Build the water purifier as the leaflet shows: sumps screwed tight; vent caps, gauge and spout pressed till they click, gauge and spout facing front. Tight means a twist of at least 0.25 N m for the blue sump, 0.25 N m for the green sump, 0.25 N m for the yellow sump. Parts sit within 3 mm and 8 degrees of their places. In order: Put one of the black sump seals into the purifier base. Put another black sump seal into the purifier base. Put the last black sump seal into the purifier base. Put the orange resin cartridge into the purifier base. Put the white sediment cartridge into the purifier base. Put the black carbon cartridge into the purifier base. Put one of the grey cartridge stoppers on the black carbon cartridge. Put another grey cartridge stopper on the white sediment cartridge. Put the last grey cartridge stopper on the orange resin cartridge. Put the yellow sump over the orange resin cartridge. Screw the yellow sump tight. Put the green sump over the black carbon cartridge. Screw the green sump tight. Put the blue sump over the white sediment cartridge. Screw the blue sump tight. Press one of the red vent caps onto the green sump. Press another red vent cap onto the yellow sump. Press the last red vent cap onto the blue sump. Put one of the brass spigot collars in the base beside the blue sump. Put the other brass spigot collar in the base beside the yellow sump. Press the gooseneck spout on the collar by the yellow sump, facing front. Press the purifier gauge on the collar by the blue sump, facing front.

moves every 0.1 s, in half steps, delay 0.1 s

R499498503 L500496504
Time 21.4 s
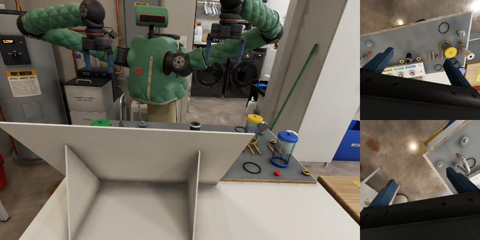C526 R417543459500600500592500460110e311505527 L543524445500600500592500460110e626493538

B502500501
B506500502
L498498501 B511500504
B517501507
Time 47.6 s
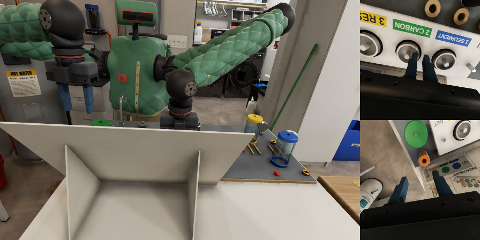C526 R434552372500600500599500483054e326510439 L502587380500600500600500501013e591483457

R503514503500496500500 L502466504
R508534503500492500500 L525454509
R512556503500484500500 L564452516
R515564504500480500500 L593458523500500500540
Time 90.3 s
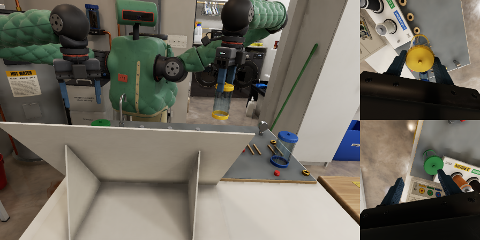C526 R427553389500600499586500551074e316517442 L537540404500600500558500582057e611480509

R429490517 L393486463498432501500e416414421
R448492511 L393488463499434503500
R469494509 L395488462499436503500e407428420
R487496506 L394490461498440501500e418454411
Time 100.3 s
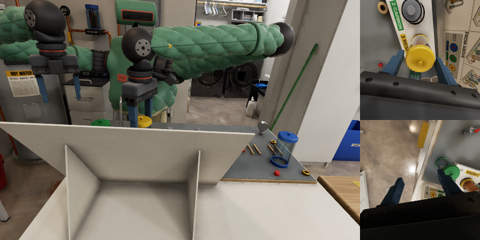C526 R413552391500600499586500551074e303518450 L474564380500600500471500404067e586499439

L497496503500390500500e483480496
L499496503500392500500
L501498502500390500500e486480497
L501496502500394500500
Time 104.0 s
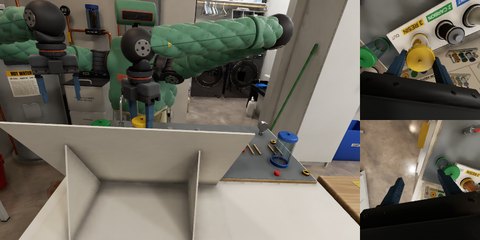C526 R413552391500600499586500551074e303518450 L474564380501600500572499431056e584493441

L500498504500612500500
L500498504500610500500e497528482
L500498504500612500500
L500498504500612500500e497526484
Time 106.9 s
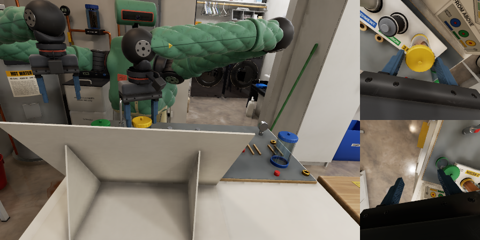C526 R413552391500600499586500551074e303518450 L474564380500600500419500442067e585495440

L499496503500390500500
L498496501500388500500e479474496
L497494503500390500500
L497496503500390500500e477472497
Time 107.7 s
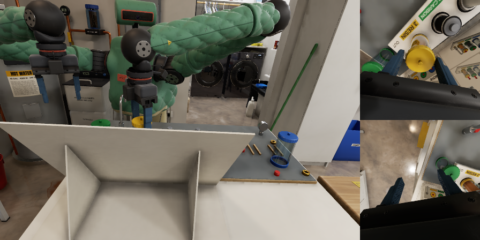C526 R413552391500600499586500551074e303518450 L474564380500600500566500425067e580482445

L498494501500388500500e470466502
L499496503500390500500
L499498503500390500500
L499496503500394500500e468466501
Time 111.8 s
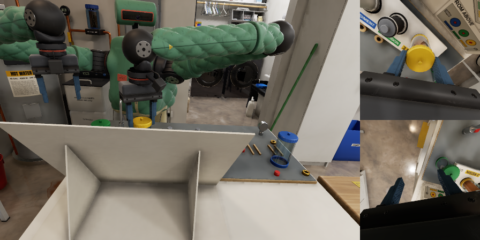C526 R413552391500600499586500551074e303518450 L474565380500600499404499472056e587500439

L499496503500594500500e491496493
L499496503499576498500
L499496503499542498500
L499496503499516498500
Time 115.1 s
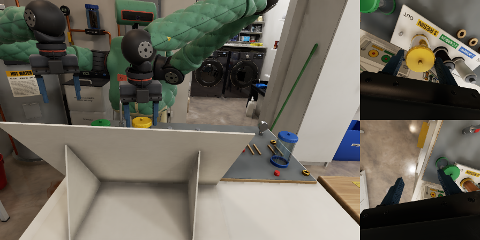C526 R413552391500600499586500551074e303518450 L474565380500600501593499538067e569464451

L503498501500456500500e511532476
L501498502498478501500
L497496503500490500500
hold
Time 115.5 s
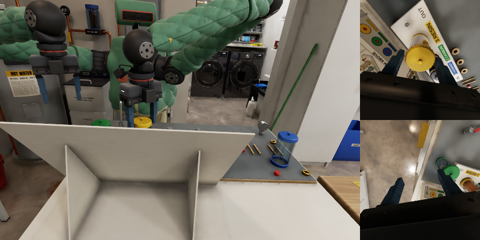C526 R413552391500600499586500551074e303518450 L475565380500600500571500570067e572468450

hold
L499498503498502501460
L501498502498502501460
L500496504500500500460
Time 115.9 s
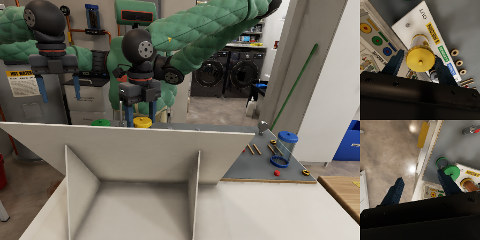C526 R413552391500600499586500551074e303518450 L474565380500600500571500571067e572468450

L497496503500500500460
L497496503500500500490
L497496503500500500490
L497496503500500500490
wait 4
L497496503500526500500
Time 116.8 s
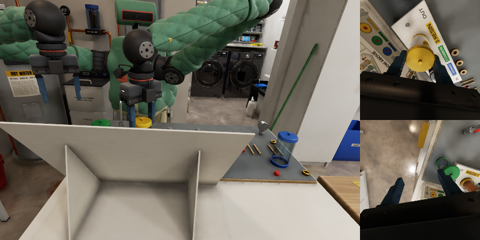C526 R413552391500600499586500551074e303518450 L475565380499600500571500571056e573468450

L497496503500554500500
L497496503500582500500
L497496503500600500500
L497496503500608500500
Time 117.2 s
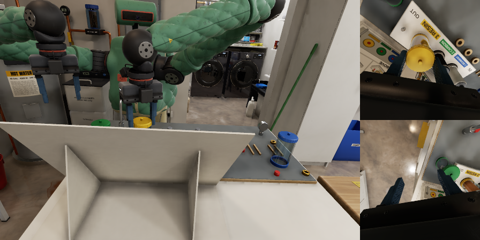C526 R413552391500600499586500551074e303518450 L475565380500600500592500540056e575472448

L498496505500610500500e511548469
L498496505500610500500
L498496505500612500500
L498496505500610500500e506542473
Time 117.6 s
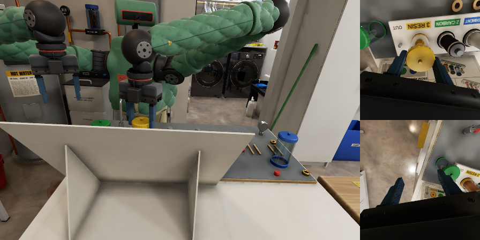C526 R413552391500600499586500551074e303518450 L474565380500600500592500461056e580481445

L498496505500610500500
L500496504500612500500
L500496504500612500500e504534479
L500496504500612500500
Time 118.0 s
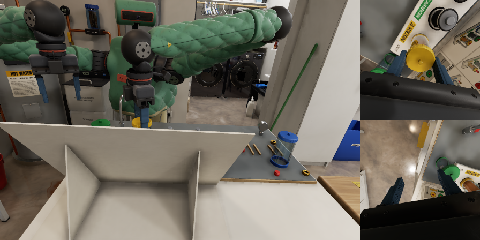C526 R413552391500600499586500551074e303518450 L474565380500600500533500406056e582488442

L500496504500608500500e500532480
L502496504500608500500
L502496504500610500500
L501496502500612500500e501530482
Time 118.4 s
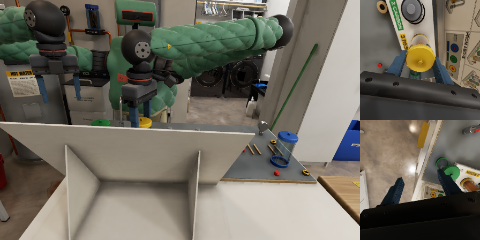C526 R413552391500600499586500551074e303518450 L474565380500600500453500412056e585495440

L501496502500612500500
L501496502500608500500
L501496502500606500500
L501496502500590500500e492500492
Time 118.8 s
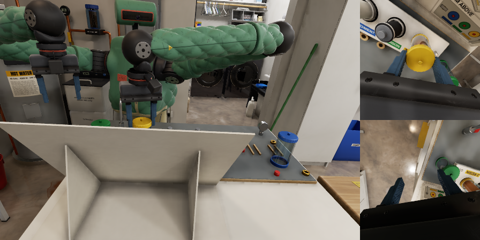C526 R413552391500600499586500551074e303518450 L474565380500600499401500486056e586500439

L501496502500570500500
L498496501500548500500
L498496501500534500500
L499496503500524500500
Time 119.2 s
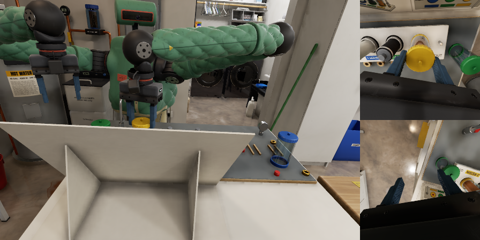C526 R413552391500600499586500551074e303518450 L475565380500600500404500528057e586500439

hold
hold
hold
L500496504500508500511
hold
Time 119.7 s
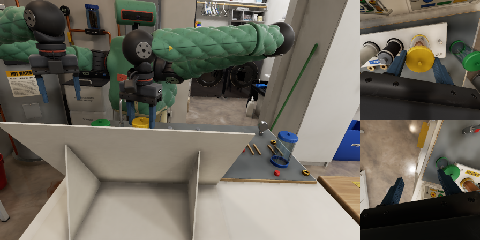C526 R413552391500600499586500551074e303518450 L474565380500600500406500534056e586500439

hold
hold
R501498502 L497494503
R514502503 L497478503
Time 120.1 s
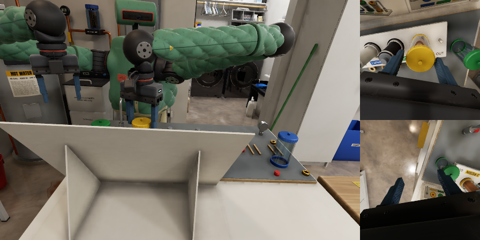C526 R413552391500600499586500551074e303518450 L475565380500600500407500537067e587500439

R537508504 L502458504
R567516504 L521434504
R590522503 L545424504
R593526504 L574438505
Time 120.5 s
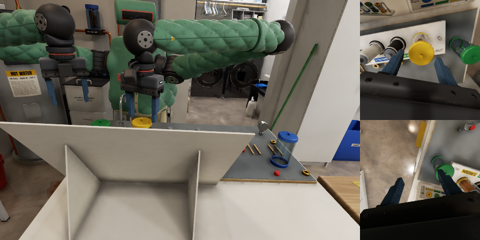C526 R421554391500600499586500551074e309518446 L476557380500600500407500538067e588498442

R578528504e563512464 L592458506500498500507e552534541
R547526504 L602478509500488500500e556548544
R523520503 L603490508499472498500e555548546
R506512504 L599496508501442497500e550546546
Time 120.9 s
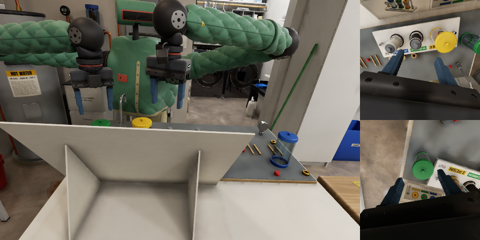C526 R438561391499600500586501551074e321519439 L496548381499600500406499534074e600504453

L590500507502416499500e542544541
L581506507502404499500e535540537
L572506506499402498500e529536531
L563506506499402498500e524534527
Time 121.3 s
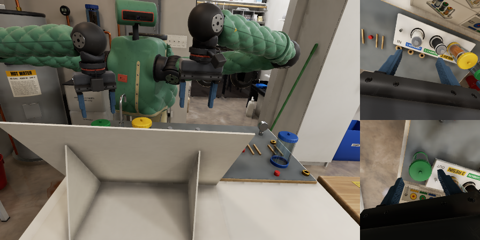C526 R439563391500600499586500551074e322521438 L518549382499600500405499469074e613516466

L556506504500402500500e518530521
L553506506502402499500e518528521
L554506505502400499500e514528518
L554506503499402498500e514528518
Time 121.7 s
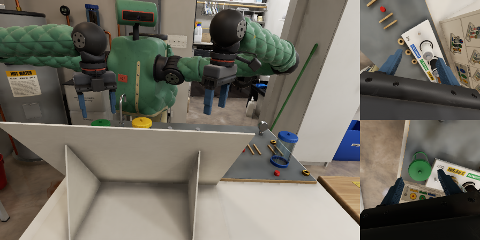C526 R439563391500600499586500551074e322521438 L530551383499600500443499418074e617522471

L554506505499402498500e514532518
L559508505500402500500
L566508507500404500500
L577510506500402500500
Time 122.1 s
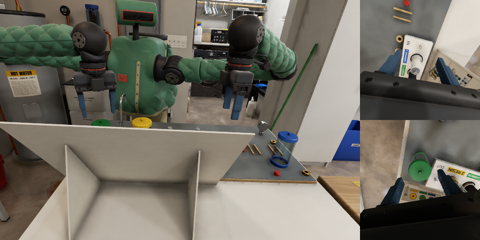C526 R439563391500600499586500551074e322521438 L542553383500600500513500401074e621531477

L587514506502406499500
L596516507502428499500
L602516509500456500500
L605516507499480498500
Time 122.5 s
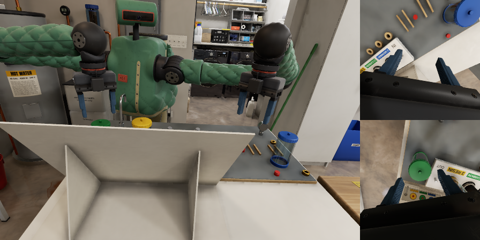C526 R439563391500600499586500551074e322521438 L561556384499600500571500430074e625544484

L601516507
L593514508e506536524
L581512507
L556506504
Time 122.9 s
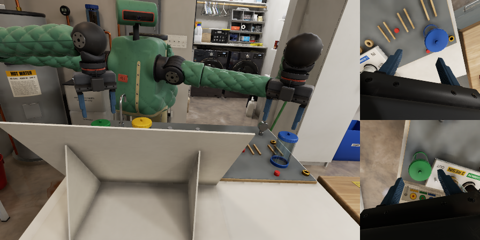C526 R439563391500600499586500551074e322521438 L583561385499600500578500437074e627558492

L537502504
L515498504
L503496503500500500500
hold
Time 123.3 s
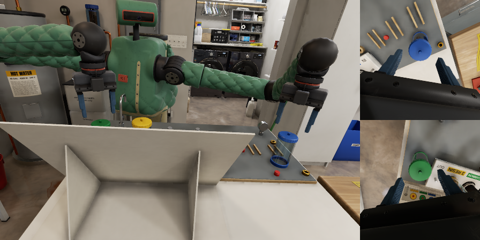C526 R439563391500600499586500551074e321521438 L593562386500600500577500437074e627562494

hold
R499510503
R499524503502498499500
R499538503
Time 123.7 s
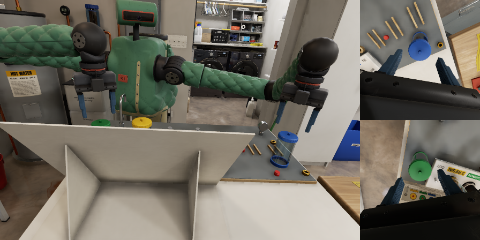C526 R439564391500600500586500551074e321523438 L593562386500600500578500437074e627562494

R498544501500500500500
R499536503
R499518503
R497508503
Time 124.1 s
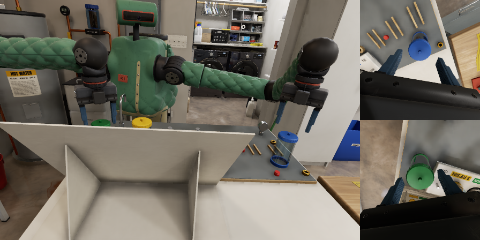C526 R439573391500600500586500551074e321527437 L593562386500600500578500437074e627562494

R497502503
hold
R499498503500500500460
R499498503500500500460
R499498503500500500460
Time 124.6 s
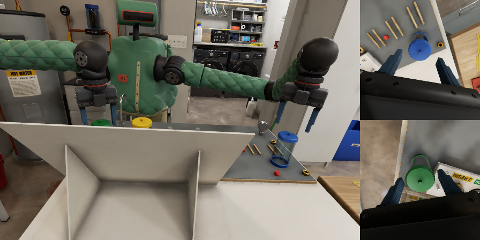C526 R439574391500600500586500551074e321527437 L593562386500600500578500437074e627562494

R499496503500500500460
R499496503500500500460
R499496503500500500490
R499494503500500500490
R499480503498498501490
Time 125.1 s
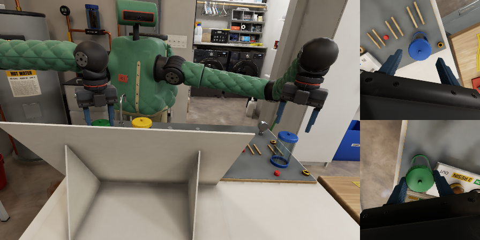C526 R439574391500600501586500551056e321527437 L593562386500600500578500437074e627562494

R499462503
R502434504500494500500
R507410501500490500500e523456499
R515400500500486500500
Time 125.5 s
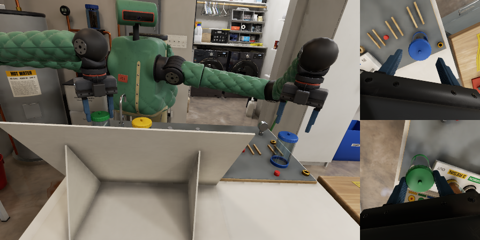C526 R439564391500600500584500554056e322524437 L593562386500600500578500437074e627562494

R523400499500484500500
R535404496500482500500
R549408492500480500500
R565424489500478500500
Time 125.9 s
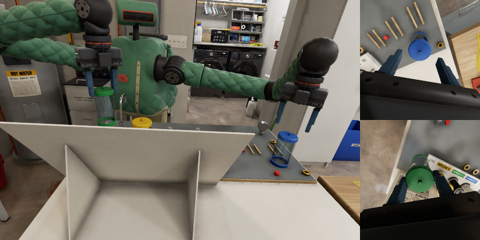C526 R446543390500600500577500564056e329513437 L593562386500600500578500437074e627562494

R577434487499476498500e593466479
R586452487499476498500e602474478
R592462487498476501500e610486477
R596478485498478501500e614498477
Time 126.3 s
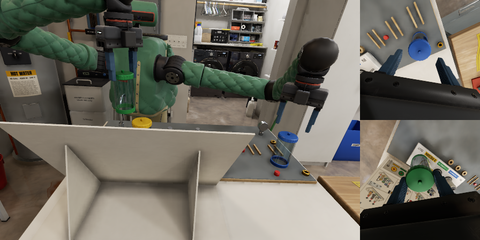C526 R463531387500600501564499577056e346505434 L593562386500600500578500437074e627562494

R599486482499480498500e616500481
R599496482499482498500
R593506484497486499500
R573524488497488499500
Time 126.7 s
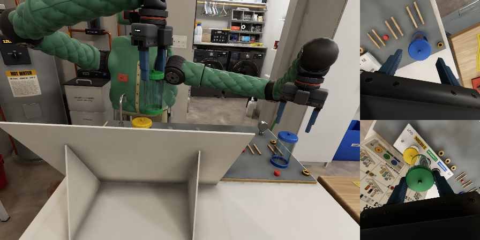C526 R488530382500600501551500586056e374504430 L593563386500600500578500437074e627562494

R551536493497490499500
R527534497
R509524501500498500500
hold
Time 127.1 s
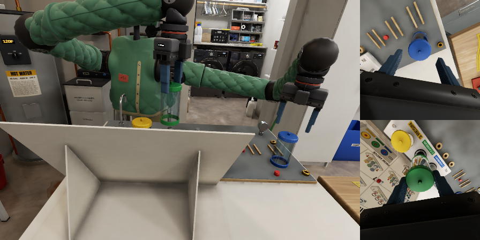C526 R495537380500600500547500588056e380507429 L593562386500600500577500437074e627561494

R499502503
hold
hold
hold
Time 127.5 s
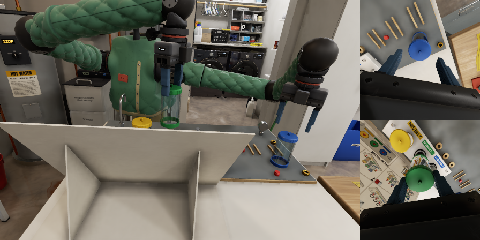C526 R496538380500600500547500588056e381508428 L593562386500600500578500437074e627562494

hold
R497504503
R498514505499500498500
R500524504
R499530503
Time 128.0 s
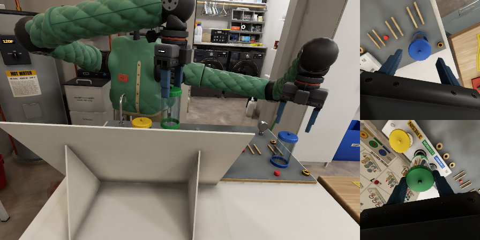C526 R496540380500600500547500588056e380509428 L593562386500600500578500437074e627562494

R497540503
R497550503
R499554503
R499554503
